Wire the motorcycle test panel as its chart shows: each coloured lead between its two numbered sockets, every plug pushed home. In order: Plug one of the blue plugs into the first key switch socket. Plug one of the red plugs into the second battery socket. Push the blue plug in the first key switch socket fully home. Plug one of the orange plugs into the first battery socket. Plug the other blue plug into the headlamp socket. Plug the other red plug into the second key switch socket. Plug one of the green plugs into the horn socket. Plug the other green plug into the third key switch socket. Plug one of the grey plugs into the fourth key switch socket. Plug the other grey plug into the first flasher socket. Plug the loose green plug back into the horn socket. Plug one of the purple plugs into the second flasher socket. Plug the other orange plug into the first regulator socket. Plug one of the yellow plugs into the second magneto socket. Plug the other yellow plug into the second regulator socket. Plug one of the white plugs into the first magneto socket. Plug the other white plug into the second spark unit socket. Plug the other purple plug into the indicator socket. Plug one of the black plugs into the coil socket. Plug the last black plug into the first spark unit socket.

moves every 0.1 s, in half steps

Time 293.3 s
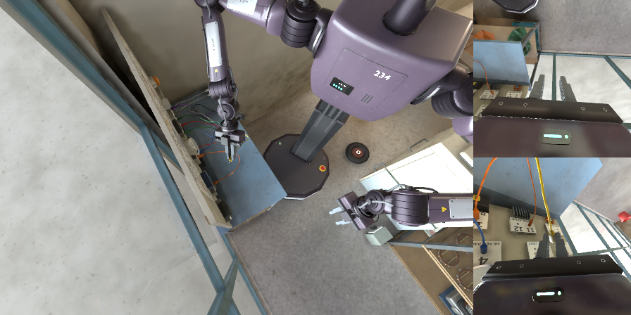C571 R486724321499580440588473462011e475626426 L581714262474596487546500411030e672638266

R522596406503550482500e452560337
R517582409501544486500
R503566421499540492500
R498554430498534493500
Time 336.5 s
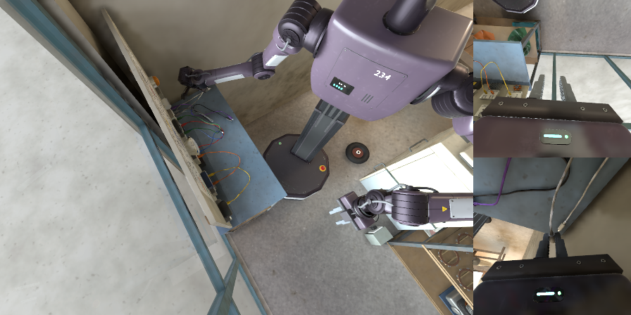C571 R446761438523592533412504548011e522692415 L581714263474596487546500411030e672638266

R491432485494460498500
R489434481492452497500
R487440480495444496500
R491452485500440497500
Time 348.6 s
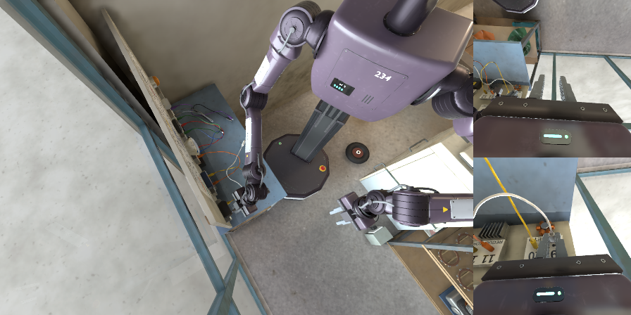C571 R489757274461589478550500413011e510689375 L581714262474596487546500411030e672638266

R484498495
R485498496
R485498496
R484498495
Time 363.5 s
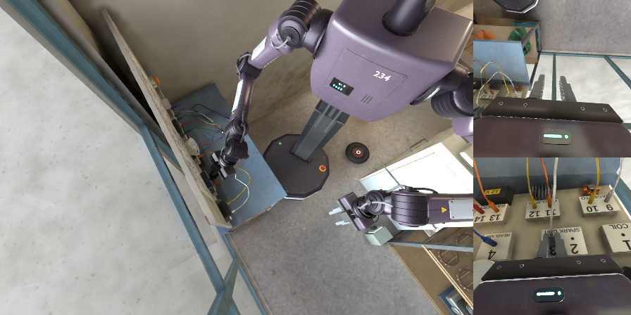C571 R465731304450582471550500413011e507687410 L581714262474596487546500411030e672638265

R505498504499500502500
hold
hold
R505498504500500500513
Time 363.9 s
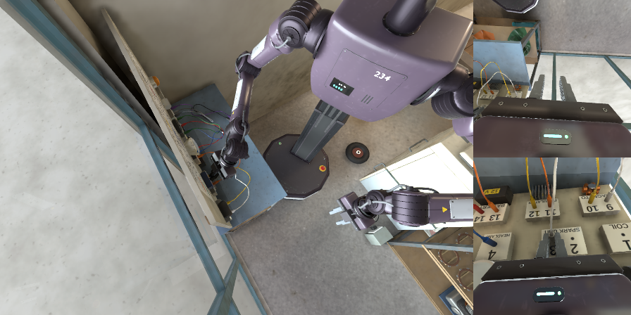C571 R465731304449581471550500413011e506686411 L581714262474596487546500411030e672638266

hold
hold
hold
hold
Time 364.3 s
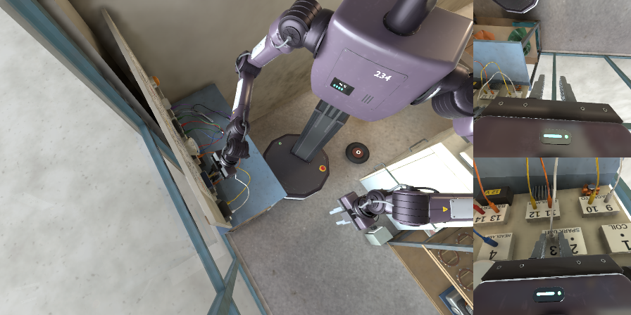C571 R466731305449581471550500413024e506686411 L582714263474596487546500411030e672638266

hold
R503496502
R517480511
R533468526501496498500
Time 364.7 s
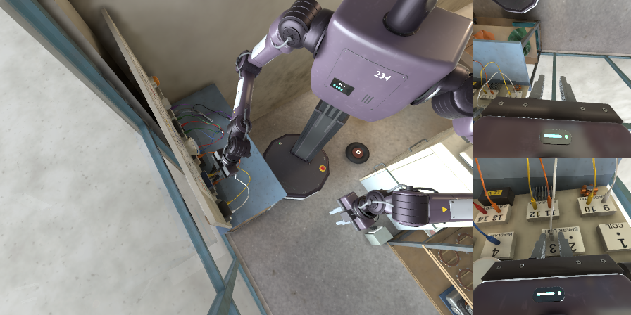C571 R468728306450581471550500414024e506686412 L581714262474596487546500411030e672638266

R543478556502480497500
R547498584504462495500
R536520604505448494500e619504582
R526540614506442495500e599486571
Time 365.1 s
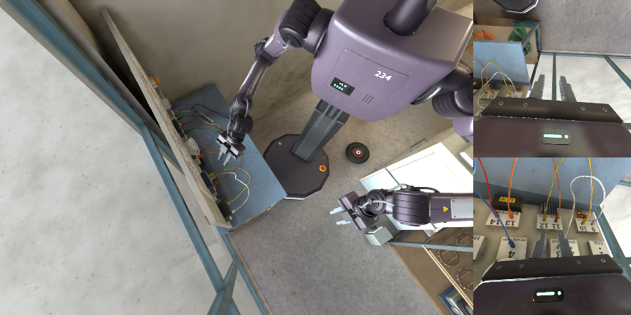C571 R477729325464584459575500433024e525687428 L582714263474596487546500411030e672638266

R525552615509438495500e552466570
R523552614510438493500
R521550614513438493500
R517550616515438494489
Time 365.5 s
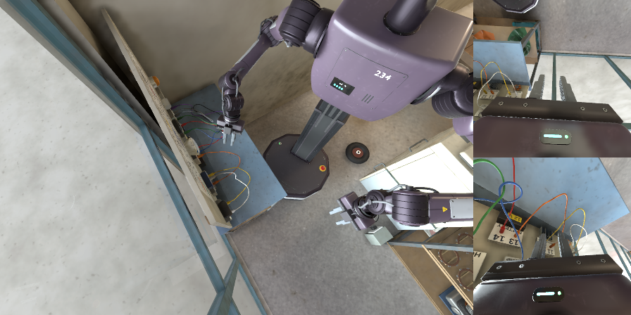C571 R482740350488589455597500475024e531677444 L581714263474596487546500411030e672638266

R511548617518438496500
R504544616521440499500
R494544616520440500500
R482544615518438503500
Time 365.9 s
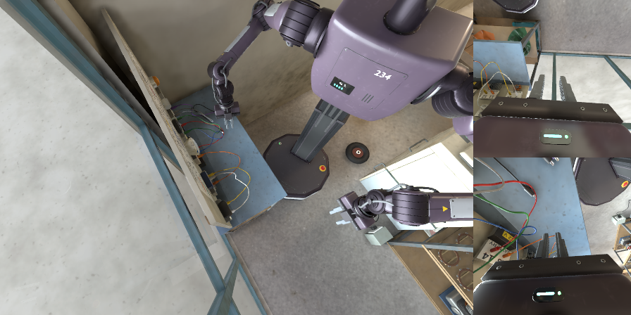C571 R482749372506594466599500516013e523664452 L581714263474596487546500411030e672638266

R472544615516438505500
R466544613514438505500
R465544612511438506500
R465546607508440506500
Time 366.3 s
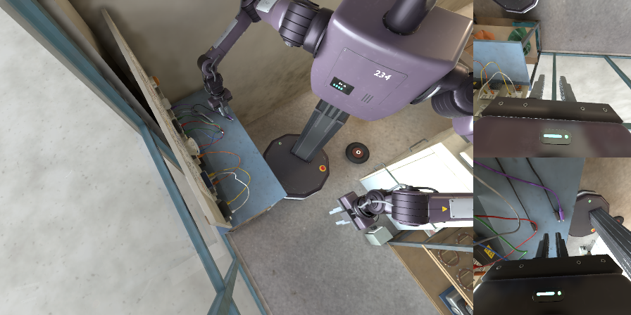C571 R474761400516597482577499564013e513655454 L581714263474596487546500411030e672638266

R474552583505452506500
R484556556504468505500
R496550528502482504500
R504536508
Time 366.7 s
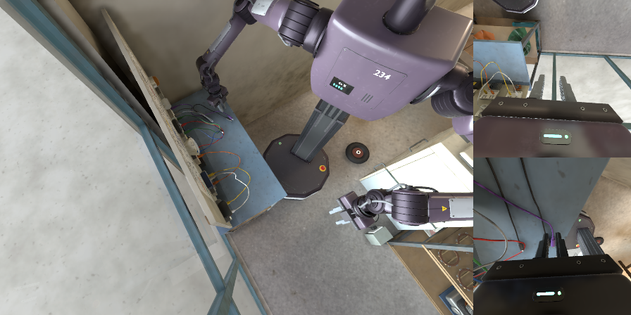C571 R471771411516598487561500579013e507655451 L581714263474596487546500411030e672638266

R506518499502500501500
hold
hold
hold
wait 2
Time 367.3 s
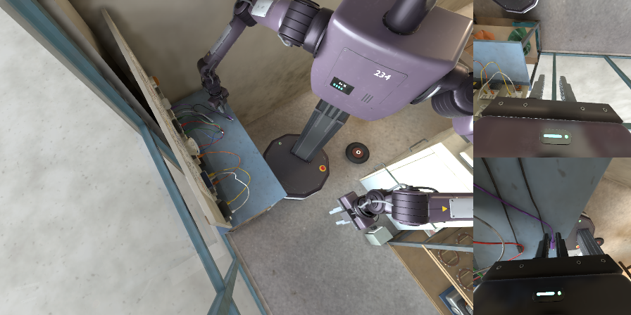C571 R471774411516598488561500579013e507656450 L581714263474596487546500411030e672638266

R504498498
hold
hold
hold
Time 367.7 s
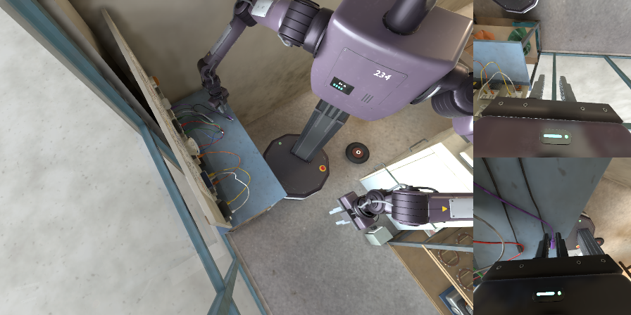C571 R472774410516598488561500579013e507656450 L581714263474596487546500411030e672638266

R508506496500488500500
R515514491500478500500
R516520489499476502500
R515522491499478502500
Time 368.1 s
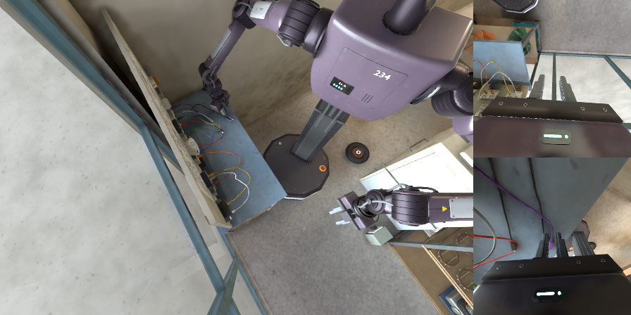C571 R474777409517598490551500586013e505657448 L581714263474596487546500411030e672638266

R511524496500484500500
R506522499
R503512500
hold
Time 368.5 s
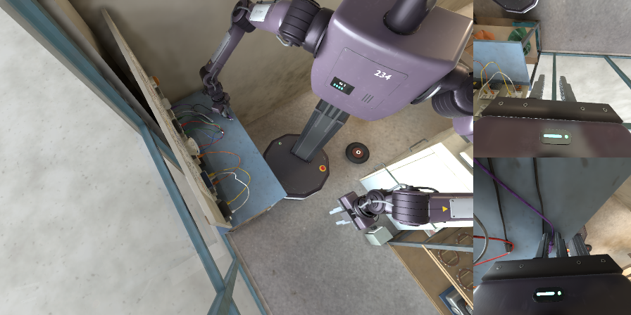C571 R475781408518598491544500590012e504660446 L581714263474596487546500411030e672638266

R503504500500500500488
hold
hold
hold
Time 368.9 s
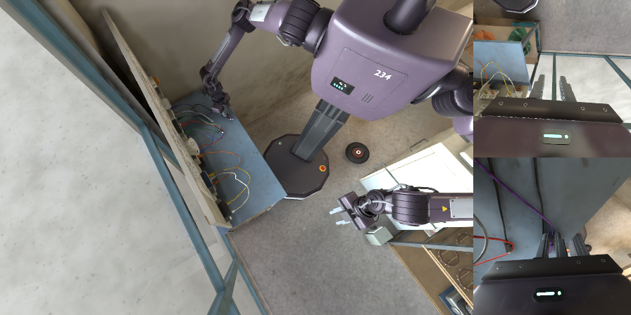C571 R475781408518598491544500590004e504660446 L581714263474596487546500411030e672638265

hold
R502500501
hold
hold
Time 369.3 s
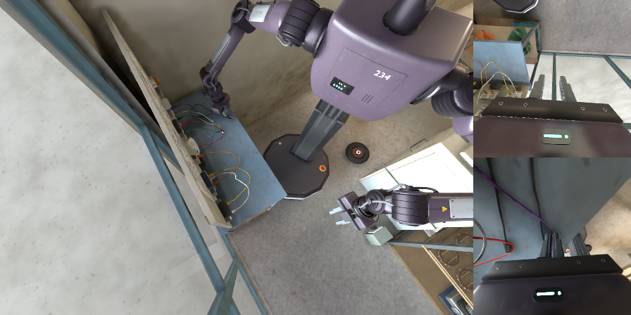C571 R475781408518598491544500590002e504660445 L581714263474596487546500411030e672638266

R493494515499504502500
R484490531499508502500
R479494537500510500500
R479498534500510500500
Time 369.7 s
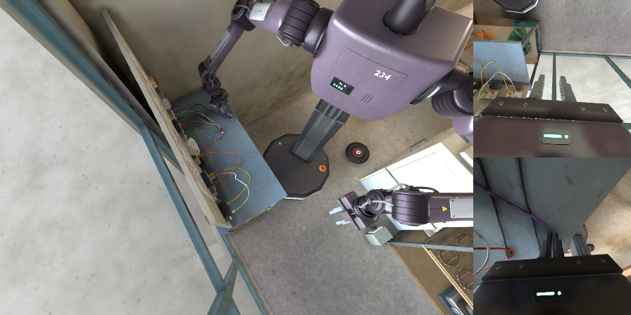C571 R471780414517598490550500587002e504659447 L581714263474596487546500411030e672638266

R482500529500508500500
R487502523
R494502511500502500500
R500500503
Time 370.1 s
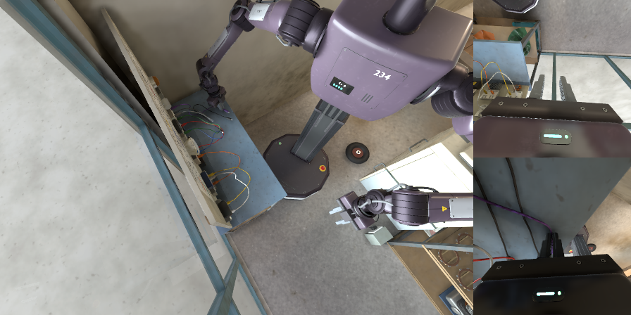C571 R468781418517598489552501585002e503659446 L581714263474596487546500411030e672638266

hold
hold
R503498500500500500521
hold
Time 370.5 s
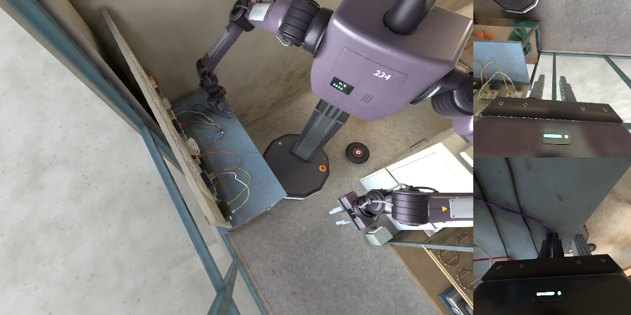C571 R468781418517598489552500585002e503659446 L581714263474596487546500411030e672638266

R502498501
hold
hold
hold
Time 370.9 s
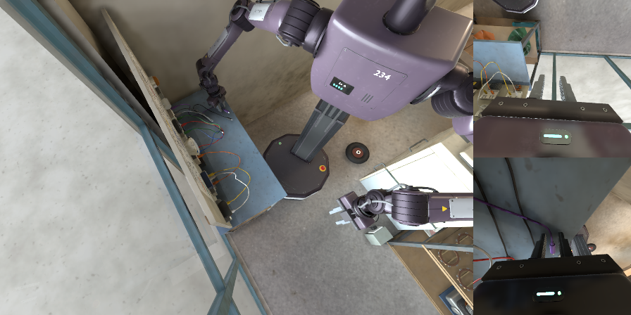C571 R468781418517598489552500585023e503659446 L581714263474596487546500411030e672638266

hold
R499480502
R496458505500500500507
R491456508
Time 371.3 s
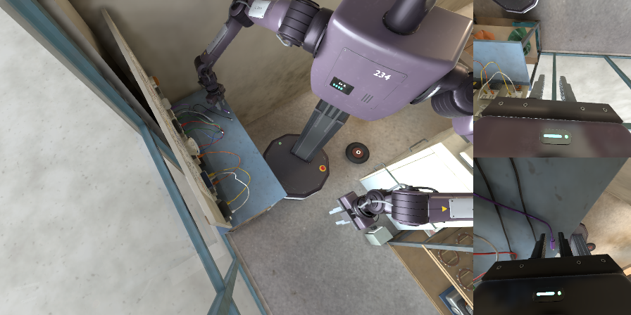C571 R467775418517598489552500585023e503655448 L581714263474596487546500411030e672638266

R487466510
R490480507
hold
hold
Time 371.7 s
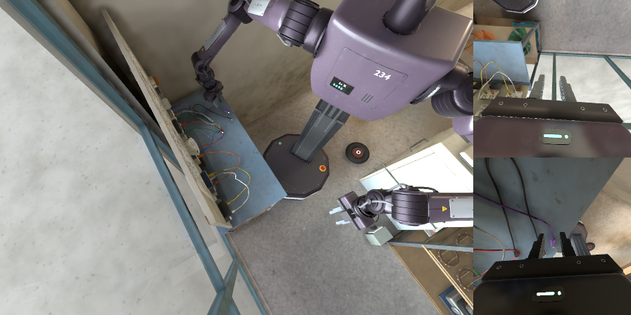C571 R465772420517598489552500585030e502652449 L581714263474596487546500411030e672638266

hold
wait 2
R512504494495502494500
R524510485489502484500
R533514480485502476500
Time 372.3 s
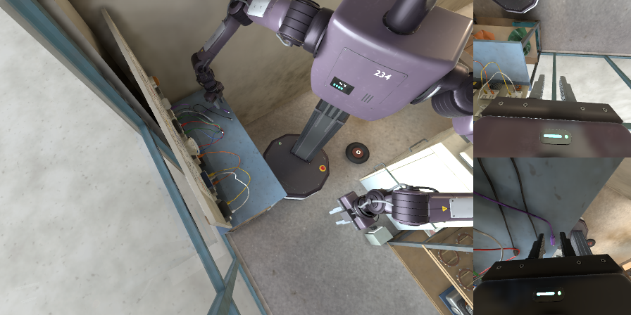C571 R467773419521597486553501585030e501654447 L581714263474596487546500411030e672638266

R537518478484504472500
R533518480485504476500
R527518485488502483500
R517520491493502490500
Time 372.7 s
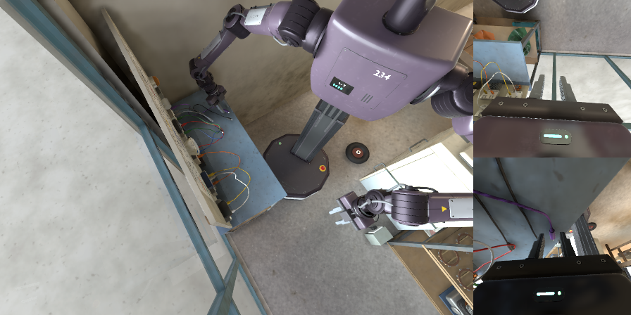C571 R474778414539589474555500583030e498662439 L581714263474596487546500411030e672638266

R508518496
R503510500
hold
hold
R503500502500500500469
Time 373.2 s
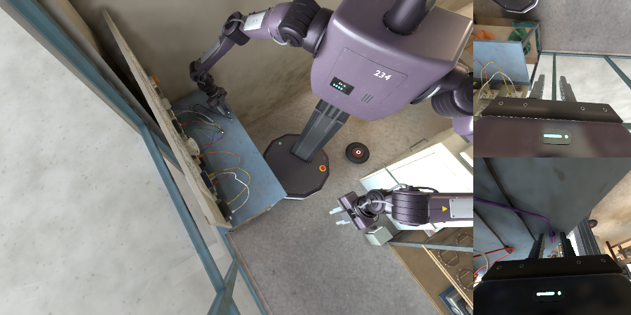C571 R475781413540588473556500583030e497665435 L581714263474596487546500411030e672638266

hold
hold
hold
hold
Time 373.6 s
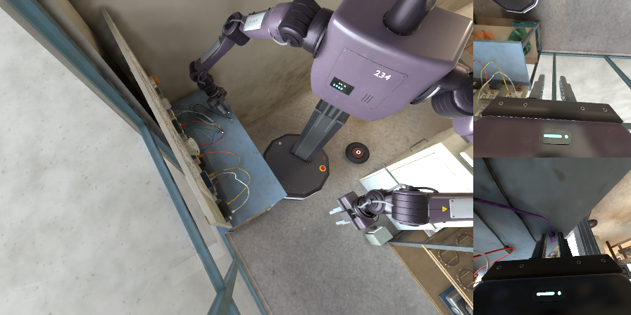C571 R475781413540587473556500583014e497665435 L581714263474596487546500411030e672638266

R503500500
hold
hold
R500474500
R496446502500504503500e511464544
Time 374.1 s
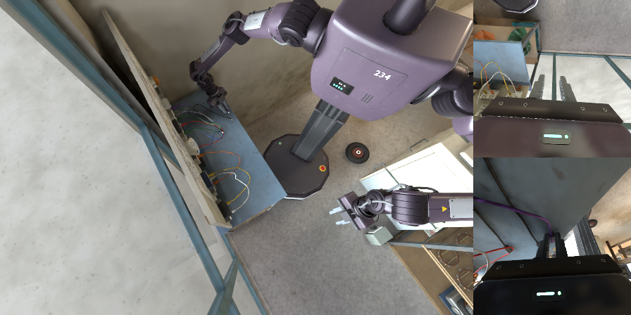C571 R475779413540587473556500583011e497663437 L581714263474596487546500411030e672638266

R486430502501520506500e528454559
R477426497501538508500e542458563
R469436494503552510500
R463450492504560511500
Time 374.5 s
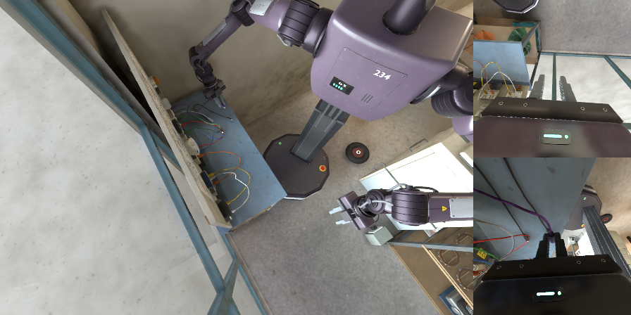C571 R469764413527590466575502566011e506654450 L581714263474596487546500411030e672638266

R460458489507564510500
R457460490509564512500e573522521
R458460493509564512500e575538507
R458460495510564510500e570550494
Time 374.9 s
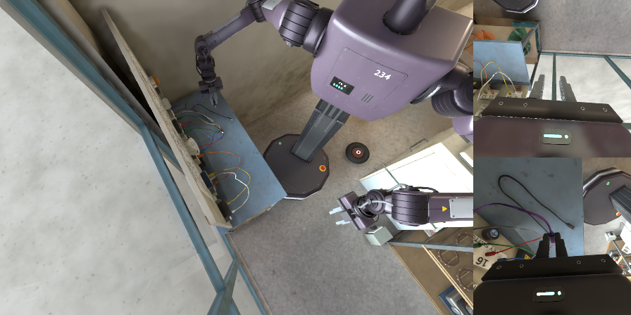C571 R461756411505593464595506530011e522659455 L581714263474596487546500411030e672638265

R456460499509562512500e559544490
R452460503505562516500
R445460509503560522500
R442460513504556528500
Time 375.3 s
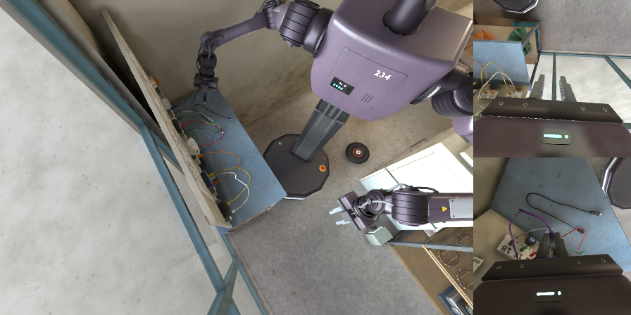C571 R448746412476594474596518477011e534666453 L581714263474596487546500411030e672638265

R438462518504552534500
R435462523506548538500
R434462527509544540500
R434464527514542541500
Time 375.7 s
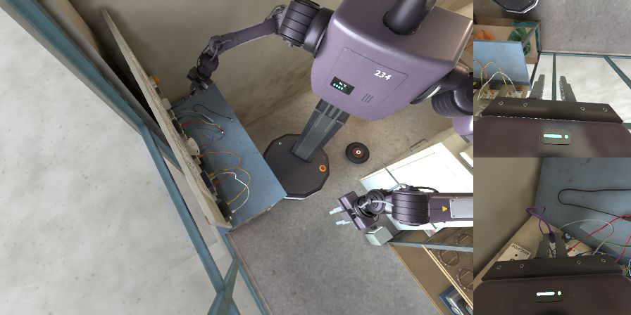C571 R434738417446584494573543447011e543671450 L581714263474596487546500411030e672638265

R434464527519540540500
R434464527522538537500
R432472516521532529500
R433484502518524519500
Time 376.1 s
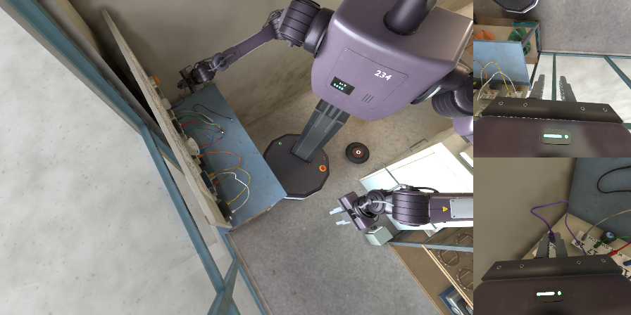C571 R421732422429568520544565438011e537673448 L581714263474596487546500411030e672638265

R445492490513512513500
R463498486
R482498491502500501500
hold
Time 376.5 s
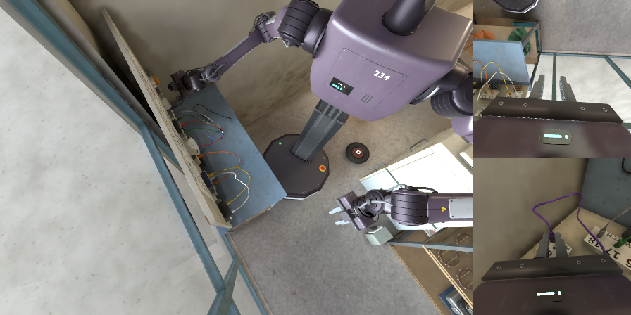C571 R410731420427561530534572440011e526674446 L581714263474596487546500411030e672638266

hold
hold
hold
R500500500
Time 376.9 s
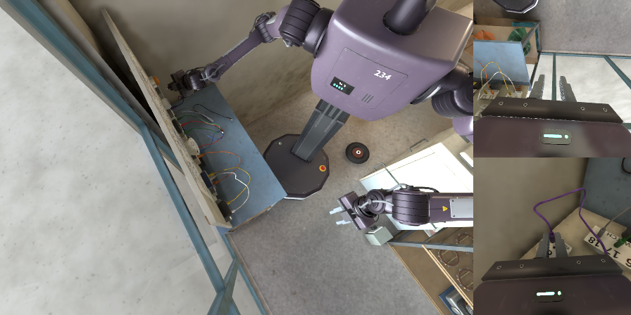C571 R410730419427561530534572440011e526674446 L581714263474596487546500411030e672638266

hold
hold
R495498496
R486498492
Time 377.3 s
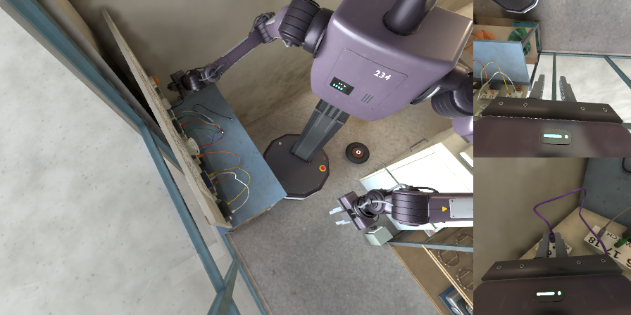C571 R409731419427561530534572440011e526674445 L581714263474596487546500411030e672638266

R481498488
R481498488
R486498489
R489498491
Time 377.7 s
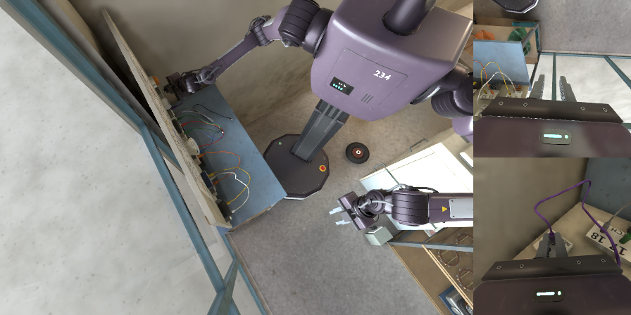C571 R405731417427561531534572440011e522675443 L581714263474596487546500411030e672638266

R489498494
R489498494e484498495
R488498493499498502500
R485498491
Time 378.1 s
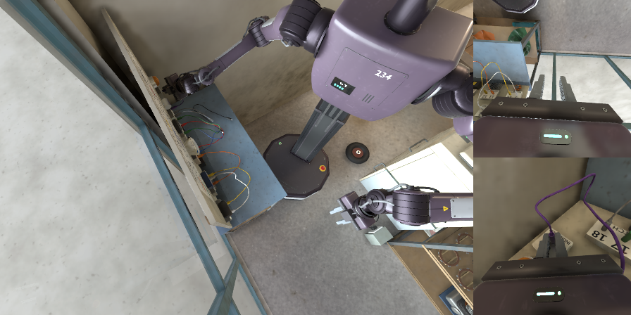C571 R403731416427561531535572440011e519675442 L582714263474596487546500411030e672638265

R482498491
R480498490
hold
hold
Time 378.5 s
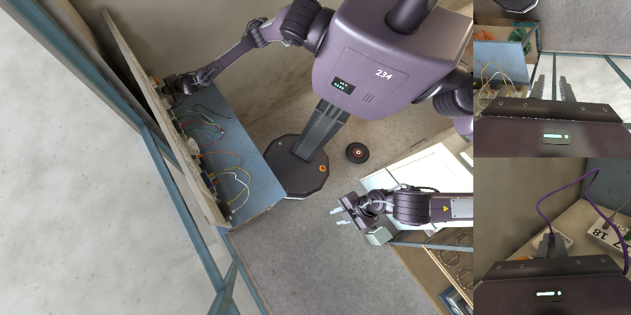C571 R402731415427561531534572440011e518675441 L582714263474596487546500411030e672638265

hold
hold
R488496493502498494500
R486494492506496489500
R485496493502490497500
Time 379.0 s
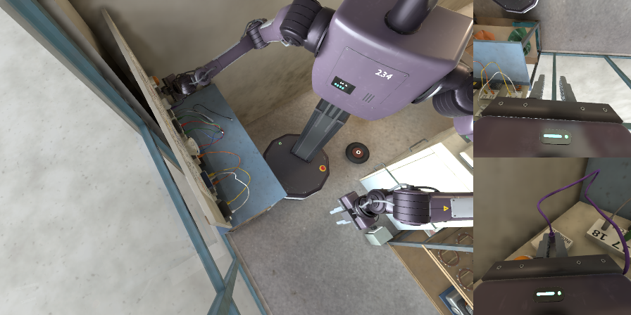C571 R402731415431564533538571441011e517676439 L582714263474596486546500411030e672638265

R485498493497484508500
R485498493492486514500
R485500493489494517500
R486500492491502515500
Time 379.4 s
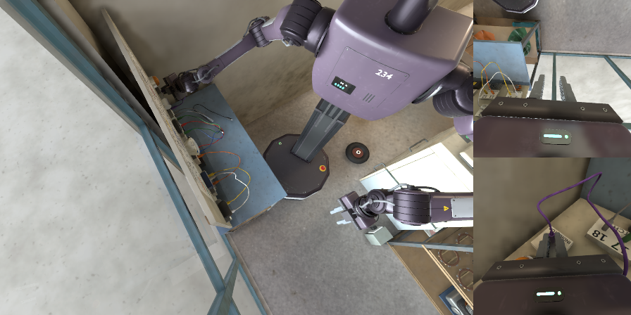C571 R402731415425560527537572441011e519675442 L582714263474596486546500411030e672638265

R487498490491510511500
R487498487495514504500
R487496487500512497500
R487496490503506492500
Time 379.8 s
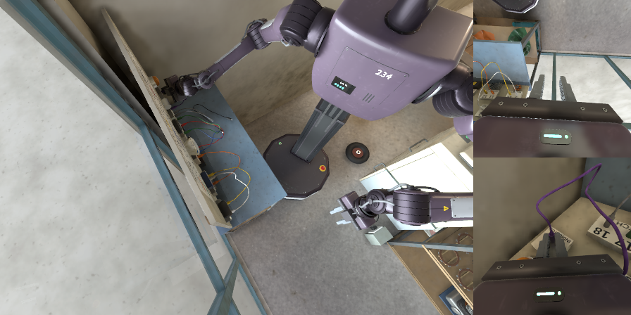C571 R402731415427560534529572437011e517676439 L582714263474596486546500411030e672638265

R486494492506498489500
R485494493506490489500
R485496493502484494500
R485498493495488506500
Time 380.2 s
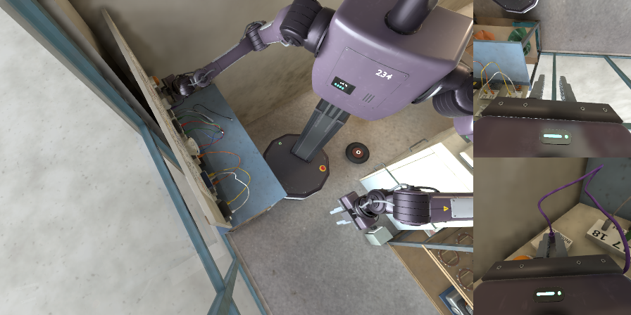C571 R402731415432564534538572441011e517677438 L582714263474596487546500411030e672638265

R486498492492492514500
R486498492494496511500
hold
hold
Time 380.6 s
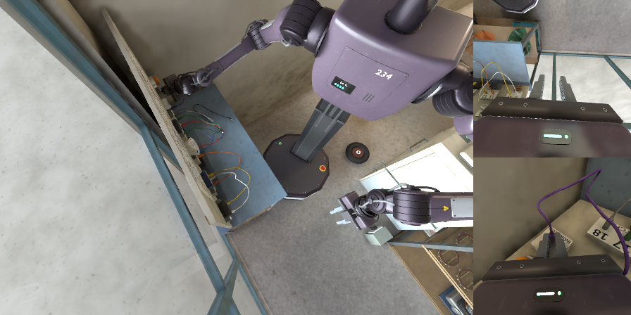C571 R402731415428562532535572440011e518677439 L582714263474596486546500411030e672638265

R486496492496496505500
hold
R488496493
R497496498
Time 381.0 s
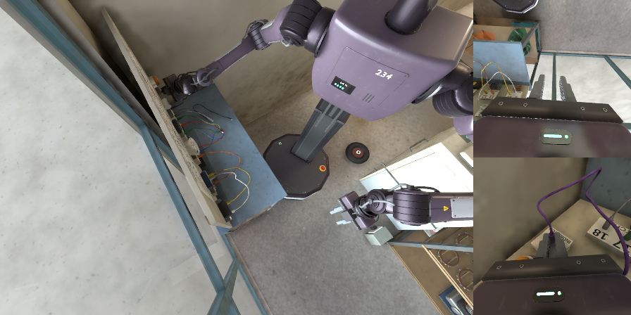C571 R402731415428562531535572440011e518677439 L582714263474596486546500411030e672638265

R505496504
R506496502
R506496502
hold
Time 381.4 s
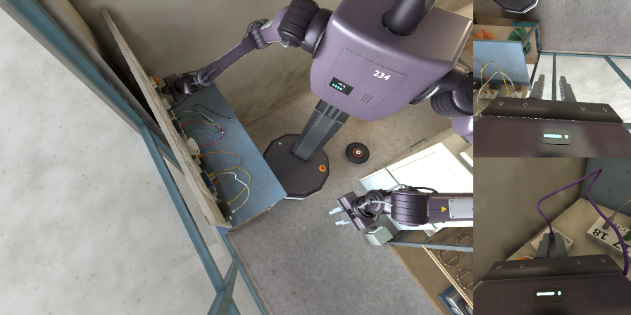C571 R402731415427561530535572439011e520676440 L581714263474596487546500411030e672638266

hold
R506496502500500500513
hold
R506496502
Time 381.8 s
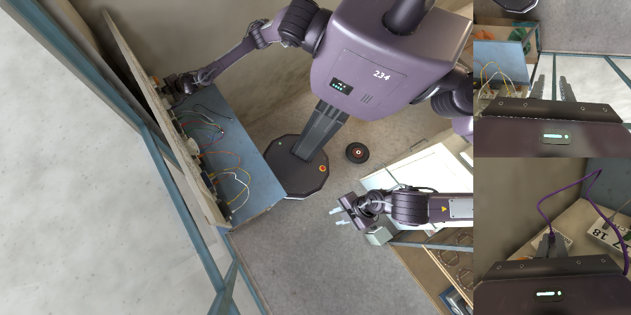C571 R402731415427561530535572440019e520676440 L581714263474596487546500411030e672638266

hold
R509494502
R527484498
R549474495498496499511
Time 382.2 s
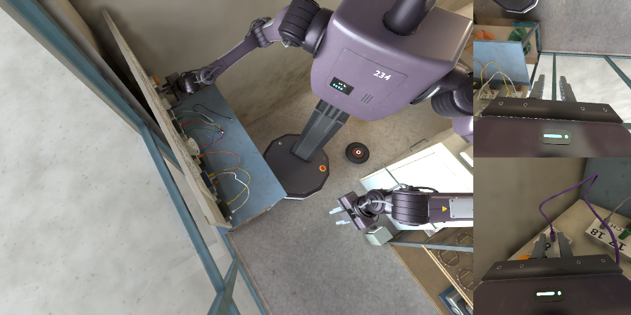C571 R406728415426561529535571439031e522676442 L581714263474596487546500411030e672638266

R573476501492482494500
R590480511487466487500e618502517
R588488520483456482500e605490518
R577502521483452479500e567474521
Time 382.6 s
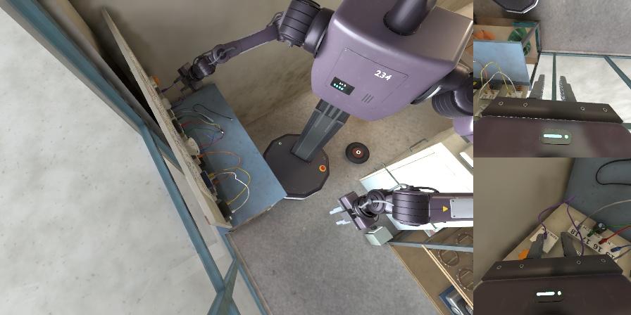C571 R424725417429570504557561445035e543675447 L582714263474596487546500411030e672638266

R577518514484448475500
R582530505486446472500e522478517
R589546490488442470500e508498503
R594556476489440469500e490492507
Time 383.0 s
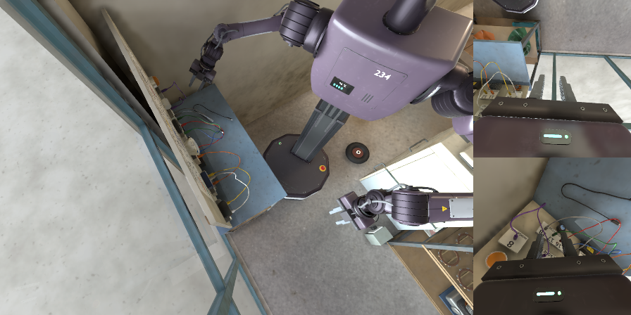C571 R442733416450582471586542471035e550670450 L581714263474596487546500411030e672638265

R597564466489440469500e469484514
R595574459490440470500e455492509
R587578459495438471500e438496505
R578574467499438472500e419492503
